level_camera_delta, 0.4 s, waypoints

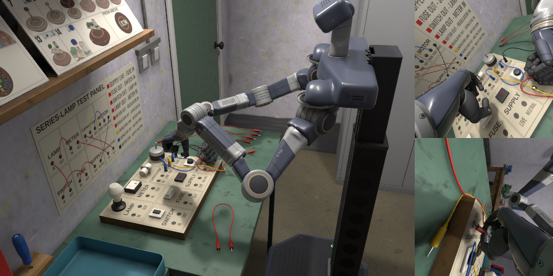R -61 816 1228, -53 62 -58, 74 0 -68, 0, tips 17 37 106, 20 57 108, 6 45 62, -10 43 55, -22 42 51. L -140 715 1125, 0 100 0, 73 0 -68, 9, tips 18 -30 107, 18 -65 108, 6 -44 74, -10 -40 66, -22 -39 60. Base. Camera 874, -2 50 87, 100 5 0

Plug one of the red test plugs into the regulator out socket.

R503502503500500500501t504511495i502487491m500499501r500500500l500500500 L500500501500500500501t500500500i500500500m500500501r500500500l501499499 B500500500
